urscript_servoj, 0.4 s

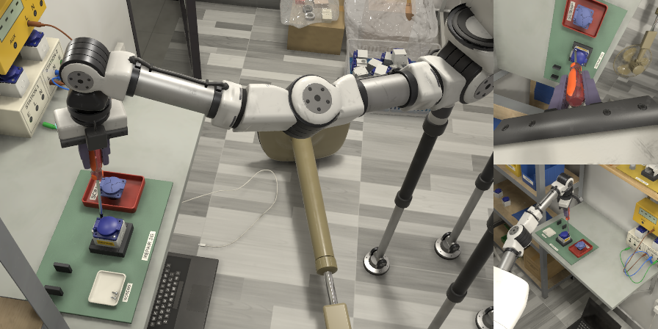R joints -13 96 61 34 -67 -103 -113, 958 -29 255, 13 -2 -99, -99 -10 -13, 22. Torso joints 678. Base. Camera 883 662 1066, -18 -59 -79, -96 29 0
servoj([-0.2325, 1.6718, 1.0696, 0.5960, -1.1763, -1.7980, -1.9801])
rq_move(203)
set_torso([0.678])
set_base([0.000, 0.000, 0.0000])

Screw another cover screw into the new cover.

servoj([-0.2274, 1.6616, 1.0773, 0.5816, -1.1778, -1.7779, -1.4775])
rq_move(254)
set_base([0.000, 0.000, 0.0001])
